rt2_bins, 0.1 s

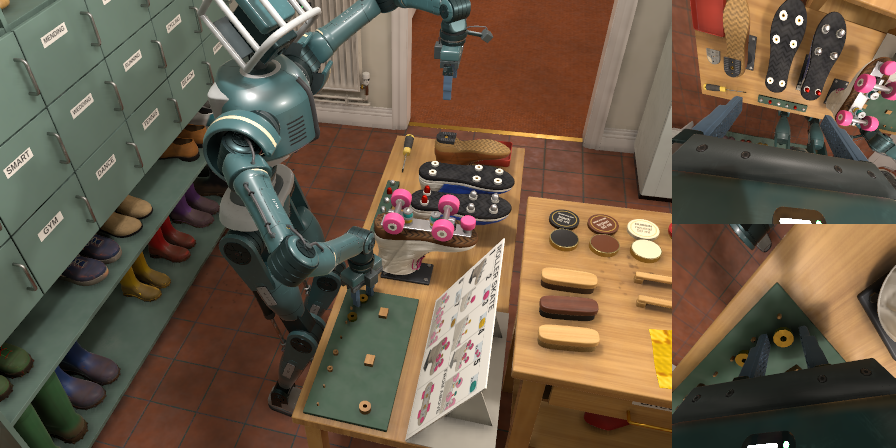R 320 -207 17, 0 0 -100, 50 86 0, 42. L 472 222 435, 0 0 -100, 0 -100 0, 110. Base. Camera 624 -1265 1257, -24 71 -66, 96 27 -7

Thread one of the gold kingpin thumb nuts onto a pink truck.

0 128 128 128 128 128 128 245 128 128 128 128 128 128 0 128 128 128
